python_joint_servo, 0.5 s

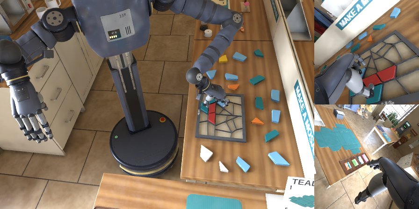R joints 59 68 -27 120 -109 97 -142, 482 -337 405, 0 0 -100, 100 0 0, 96, tips 15 -12 123, 21 106 124, 4 106 125, -13 107 122, -28 104 102. L joints 46 58 -86 117 25 -98 133, 407 329 42, 0 2 -100, -42 -91 -2, 42, tips 15 -8 117, 15 -86 118, 6 -44 70, -10 -41 62, -22 -41 55. Torso joints 835. Base. Camera 1034 -128 978, -62 17 -76, 36 93 -9
right.servo_j([1.032, 1.187, -0.477, 2.096, -1.910, 1.693, -2.475])
right.gripper.move(0.096)
right.move_thumb(0.015, -0.012, 0.123)
right.move_index(0.021, 0.106, 0.124)
right.move_middle(0.004, 0.106, 0.125)
right.move_ring(-0.013, 0.107, 0.122)
right.move_little(-0.028, 0.104, 0.102)
left.servo_j([0.804, 1.011, -1.503, 2.048, 0.428, -1.707, 2.314])
left.gripper.move(0.042)
left.move_thumb(0.015, -0.008, 0.117)
left.move_index(0.015, -0.086, 0.118)
left.move_middle(0.006, -0.044, 0.070)
left.move_ring(-0.010, -0.041, 0.062)
left.move_little(-0.022, -0.041, 0.055)
torso.move(0.835)
base.move(0.000, 0.000, 0.000)

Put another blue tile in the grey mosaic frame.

right.servo_j([1.032, 1.187, -0.477, 2.096, -1.910, 1.694, -2.474])
left.servo_j([0.629, 1.372, -1.465, 2.170, 0.481, -1.564, 2.543])
left.move_middle(0.006, -0.044, 0.073)
left.move_ring(-0.010, -0.040, 0.066)
left.move_little(-0.021, -0.039, 0.060)
